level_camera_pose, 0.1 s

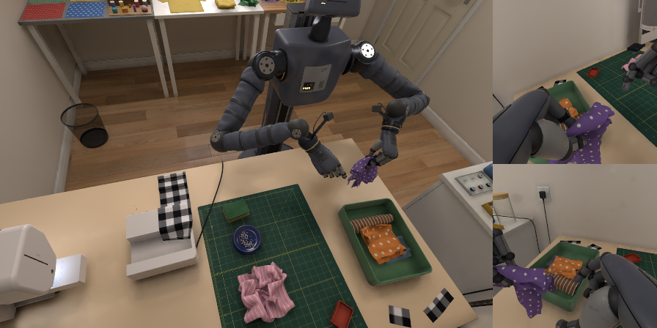R 390 706 506, 64 76 12, 34 -14 -93, 40, tips 15 9 124, 15 84 125, 6 44 75, -10 40 66, -21 40 59. L 516 709 539, -40 90 -19, -14 15 98, 0, tips 15 -37 125, 16 -54 126, 6 -45 63, -10 -43 56, -22 -42 51. Base. Camera 1677, 6 81 58, 100 -8 0
R598676377564576512534486407040t500500500i500500500m500500500r500500500l500500500 L629677385460590481486515598000t500500500i500500500m500500500r500500500l500500500 B500500500

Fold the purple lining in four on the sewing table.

R597676376565575512534486407039 L630677385463591481487515598000t503476490i505524489l501501500
